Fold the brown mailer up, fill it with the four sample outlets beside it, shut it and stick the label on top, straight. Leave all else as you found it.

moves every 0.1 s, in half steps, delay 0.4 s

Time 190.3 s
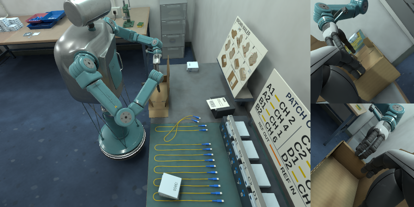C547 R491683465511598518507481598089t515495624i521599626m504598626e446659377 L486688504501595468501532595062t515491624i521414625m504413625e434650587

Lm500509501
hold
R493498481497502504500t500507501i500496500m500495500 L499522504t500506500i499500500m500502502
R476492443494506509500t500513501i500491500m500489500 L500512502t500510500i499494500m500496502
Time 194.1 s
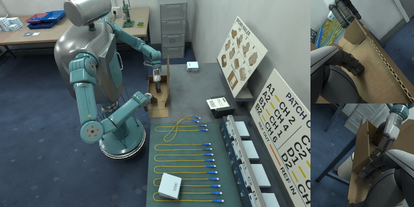C547 R473696430503599510532490594052t515513624i521580625m504580625e418650350 L488700477507600500494501600080t515501625i521407626m504406625e451659564

R494500542 Lt500491501i500505500m500503500
R492500531 Lt500490501i500506500
R495500515i501501500 Lt500492501i500504500
Lt500494501i500503501
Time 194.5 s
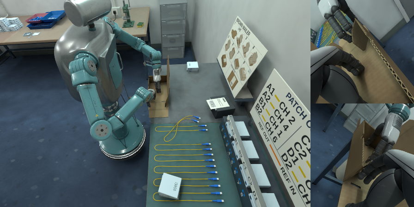C547 R476696438503600509532490594052t515513624i521579625m504580625e422655356 L488700477507600500494501600080t515501625i521406626m504406625e451659564

Lt500495500i500502500m500499500
R508500479i500501500 Lt500496500i500501500
R521500441 Lt500497500
R531502410502502500500
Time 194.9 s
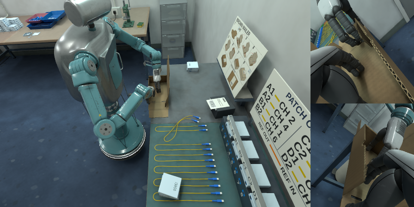C547 R475696444504600509532490594052t515513624i521580625m504580625e424659360 L488700477507600500493501600079t515501624i521407625m504408625e451659564

R535502399502506500500 Lt500498500i500501500m500499500
R537502399504514499500i500499500
R542502402507520497500
R557502423507522497500 Li500500501
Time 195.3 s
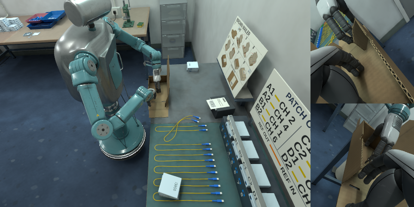C547 R478696433504599510532490594053t515513624i521581625m504580625e422653354 L488700477507600500494501600079t515501624i521406625m504408625e451659564

R579502459507518497500
R588502496505512497500 L499516504t500498501
R582504517505508497500 Lm500499500
R557504535505504497500
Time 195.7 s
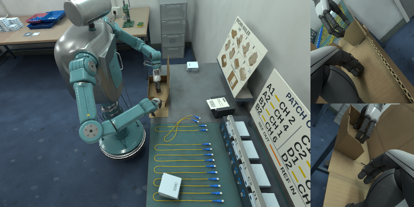C547 R487696413506599513544485589052t515513624i521580625m504580625e417644347 L488700477507600500494501600079t515502624i521406625m504408625e451659564

R523502553505498497500
R490502557503492492500
R467500547498486487500 Lt501496500i500501500
R457500537494482487500 Lm500501500
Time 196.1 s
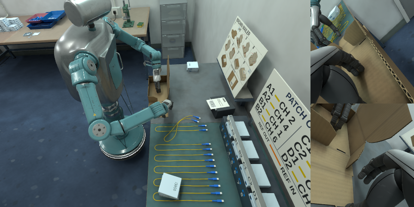C547 R503697416509598517549480585052t515513624i521580625m504580625e426651354 L488700477507600499494501600079t515501624i521407626m504406625e451659564

R457502535493482484500 Lt501495500i500502500
R465502538492486486500 Lt500496501i500501500
R474500544493492495500 Lt500497501
R486500544494496499500i500501500 Lm500499500
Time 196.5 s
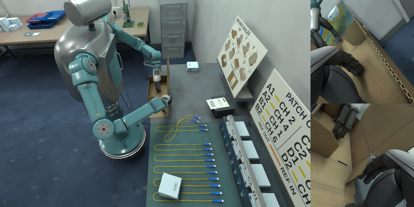C547 R500697425514597518541478588052t515513624i521580625m504580625e426654356 L488700477507600499494501600080t515501624i521407626m504406625e451659564

R496500546 Lt501498500i501500500
R502500547
R509500542
R509500530m500502500
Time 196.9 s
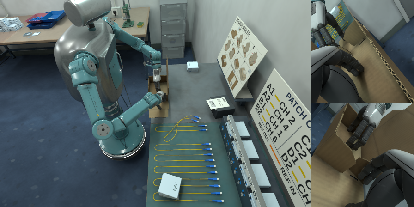C547 R493697433519597514532480593051t515513624i521580625m504579625e424655356 L487700477507600500494501600079t515501624i520407625m504407625e451659564

R506500513
hold
hold
R495500485
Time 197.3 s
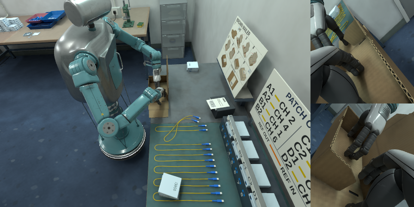C547 R493697442520597513532481593052t515513624i521580625m504580625e428659362 L488700477507600500494501600080t515501624i521406625m504406625e451659564

R485498459
R475498437506498503500
R470496430513496508500
R470496430518496511500e452456451
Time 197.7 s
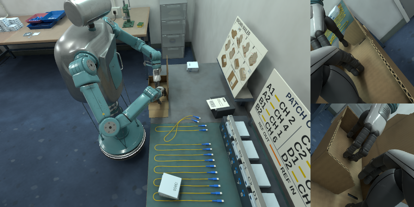C547 R494697443520597513531481593052t515513624i521580625m504581625e429660364 L488700477507600500494501600080t515501624i521406625m504406625e451659564

R472494430522496512500m500499500e451460459
R477494445519496509500
R491498472511498506500
R499502494504500503500
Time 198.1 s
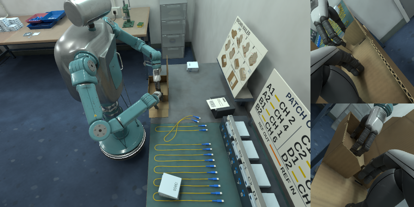C547 R487696429515597522531475592053t515513624i521580625m504581625e419651352 L488700477507600500494501600080t515501624i521406625m504406625e451659564

hold
hold
hold
hold
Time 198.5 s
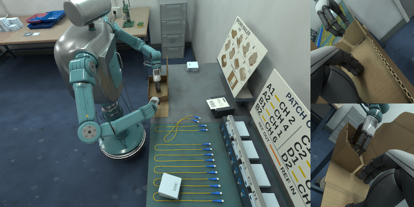C547 R484695421511595531530468590052t515513624i521580625m504580625e414647348 L488700477507600500494501600080t515501624i521406625m504406625e451658564

R500500500
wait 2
R476508465515500495500
R452514430530502489500
R440516414537504488500
R444518415537504486500
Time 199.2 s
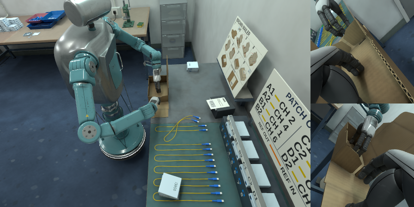C547 R484695422511595530531468590052t515513624i521580625m504580625e414647348 L488700477507600500494501600080t515501624i521406625m504406625e451658564

R451534424535504486500
R457556435535502488500
R473580460530502489500
R488592488524500492500
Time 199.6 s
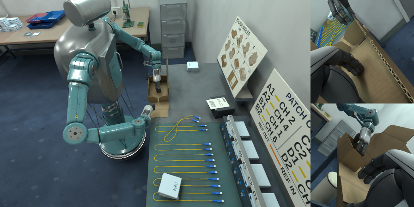C547 R474697409517585549529448580052t515513624i521580625m504580625e400644345 L488700477507600499494501600080t515501624i521406625m504406625e451658564

R498590514517500495500
R504574533513500496500
R508544554
R513514565e502516521
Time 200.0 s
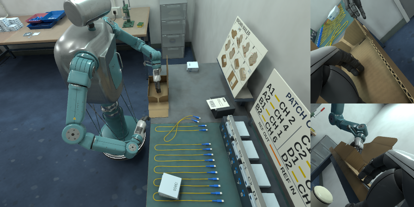C547 R466711398526568568524427564052t515513624i521580625m504580625e393659358 L488700477507600500494501600080t515501624i521406625m504406625e451658564

R508500546e497506506
R503500517500500500500
hold
hold
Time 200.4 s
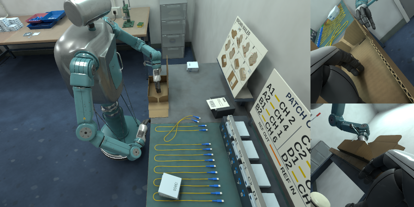C547 R467721407527563573522422559052t515513624i521580625m504580625e398667366 L488700477507600500494501600080t515501624i521406625m504406625e451658564

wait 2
R501472504
R502444511
R504432513498496502500
R506432513496494501500e488468463
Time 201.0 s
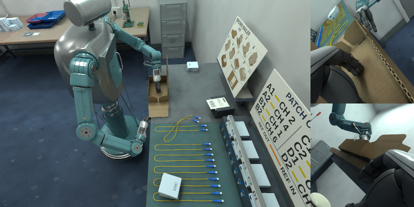C547 R468721411527563572522423559052t515513624i521580625m504580625e398668367 L488700477507600500494501600080t515501624i521406625m504406625e451658564

R514434515494490501500
R520436516494484501500
R525436517496480501500
R525438521496478501500m499501500
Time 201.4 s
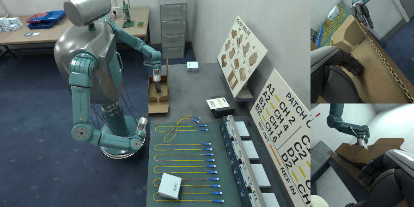C547 R468710413526565572522424561052t515513624i521580625m504580625e393662361 L488700477507600500494501600080t515501624i521406625m504406625e451659564

R524444527498474502500
R521446532500472500500m499502500
R516450537500476500500m500502500
R511456543500482500500e542496502
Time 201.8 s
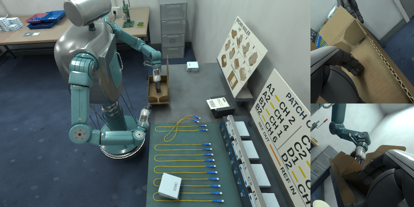C547 R472696416517568571515427566052t515513624i521580625m504580625e400658355 L488700477507600500494501600080t515501624i521406625m504406625e451659564

R506466544500488500500
R505476541
R502484543
R500490545
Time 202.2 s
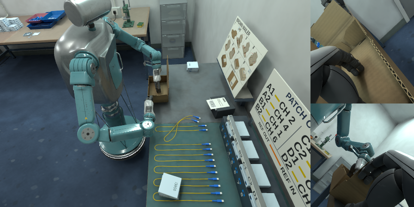C547 R475686423505569572504427569052t515513624i521580625m503580625e409657355 L488700477507600500494501600080t515501624i521406625m504406625e451659564

R502498545498502500500m501501500
R502506545496502499500m501500500
R502514545488500500500m500499500
R501522541482500501500
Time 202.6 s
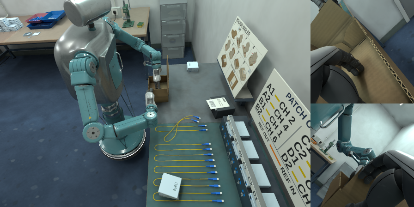C547 R476681432501569572500428569052t515513624i521580625m504581625e413658356 L488700477507600500494501600080t515501624i521406625m504406625e451658564

R502524533476500500500
R502524525471500501500i500502500
R501520516469500501500e530480489
R500518512469500501500i501500500
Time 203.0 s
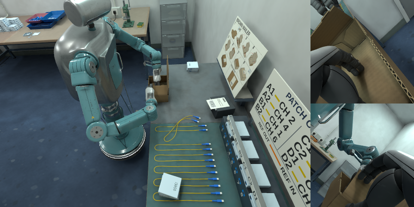C547 R476682442501573568500432573052t515513624i521579625m504580625e417660359 L488700477507600500494501600080t515501624i521406625m504406625e451658564

R500518510469500501500i500499500
R503516509471500501500m500501501
R503510505482502499500
R502504502
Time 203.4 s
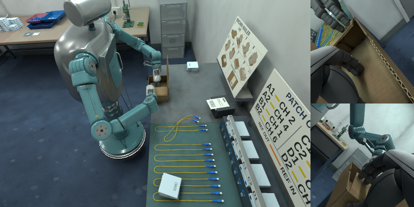C547 R476687446501586551500449586052t515513624i521581625m504580625e423657358 L488700477507600500494501600080t515501624i521406625m504406625e451658564

R500502500500500500500
hold
hold
R504508501498500502500t500503500i500497500
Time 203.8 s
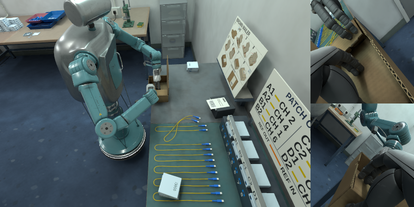C547 R476690447502593537501463593053t515513624i521580625m504581626e427656358 L488700477507600500494501600080t515501624i521406625m504406625e451659564

R506514501496500501500t500505500i500495500
R504518499494500499500
R503518496494500499500t500506500m500497499
R503516496494500501500
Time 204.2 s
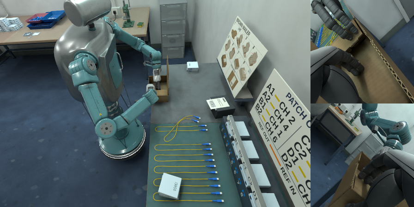C547 R476690447501593537501463593053t515513624i521580625m504581626e427656358 L488700477507600500494501600080t515501624i521406625m504406625e451658564

R502514498492500501500t500506499i500495499m500496499
R502514498488500500500m500497500
R503512496486500499500i500495500m500497500
R502510498484500501500t500503500i499495500
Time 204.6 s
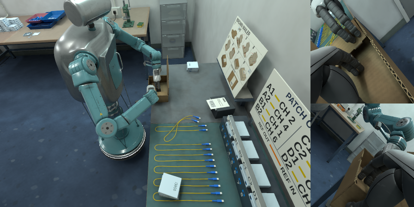C547 R476693447501594534501466594048t515516624i521578625m504580626e427656359 L488700477507600500494501600080t515501624i521406625m504406625e451658564

R502508498482500501500t500503500m500498500
R501506496482500501500t500504500m500498500
R501504496486500499500t500504500i500496500m500497500
R501504496496500499500
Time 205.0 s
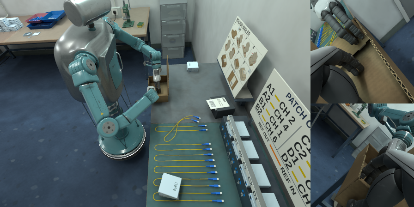C547 R477695446501596527501473596040t515521623i521575625m504577625e429656360 L488700477507600500494501600080t515501624i521406625m504406625e451658564

R503502492506500499500t500503500i500496500m500497500
R502500490516500501500t500503500i500495500m500497500
R500500488522500500500i500495499
R502500488526500501500t500503500i500494499m500496500
